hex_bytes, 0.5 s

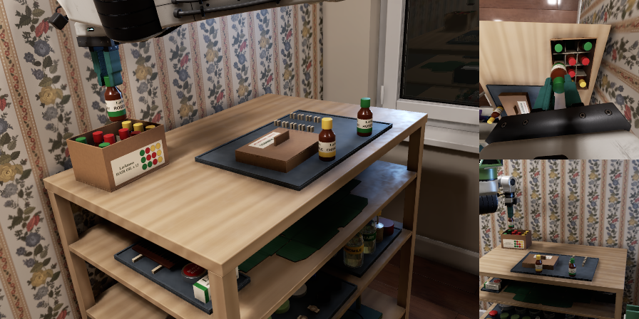R -292 178 934, 1 100 0, -88 0 48, 23. Base. Camera 412, -3 38 92, 100 8 0

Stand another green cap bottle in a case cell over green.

99A9F88EF800800800FFF800800800
